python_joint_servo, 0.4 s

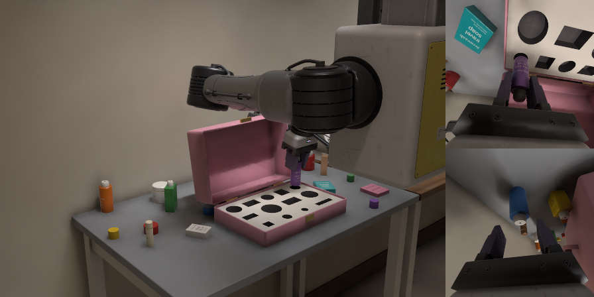R joints 63 32 -65 73 82 -73 -41, 646 -168 115, 11 42 -90, -96 27 0, 58. L joints 86 -3 -106 97 71 -77 105, 416 -129 114, 22 0 -98, 0 100 0, 29. Torso joints 331. Base. Camera -498 897 580, 74 -61 -29, -64 -77 -1
right.servo_j([1.104, 0.552, -1.134, 1.266, 1.436, -1.267, -0.723])
right.gripper.move(0.058)
left.servo_j([1.497, -0.053, -1.857, 1.696, 1.234, -1.348, 1.826])
left.gripper.move(0.029)
torso.move(0.331)
base.move(0.000, 0.000, 0.000)

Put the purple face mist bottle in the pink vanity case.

right.servo_j([1.076, 0.524, -1.141, 1.228, 1.417, -1.233, -0.742])
left.servo_j([1.480, -0.057, -1.870, 1.683, 1.218, -1.337, 1.825])
left.gripper.move(0.021)
